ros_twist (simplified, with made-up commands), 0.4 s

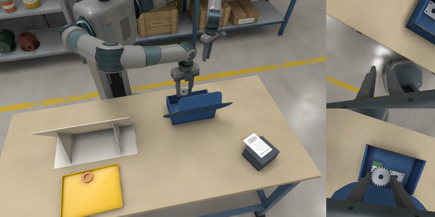R 590 20 177, -1 -1 -100, 45 89 -1, 54. L 486 345 150, 1 -10 -99, 3 -99 10, 25. Base. Camera 1110 -623 1068, -46 43 -78, 72 70 -4

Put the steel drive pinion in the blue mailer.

right_twist: {linear: {x: 0.060, y: 0.208, z: -0.142}, angular: {x: 0.00, y: 0.01, z: -0.26}}
right_gripper: {position: 0.044}
left_twist: {linear: {x: 0.000, y: 0.001, z: 0.000}, angular: {x: 0.00, y: 0.00, z: 0.00}}
left_gripper: {position: 0.025}
cmd_vel: {linear: {x: 0.000, y: 0.000}, angular: {z: 0.000}}
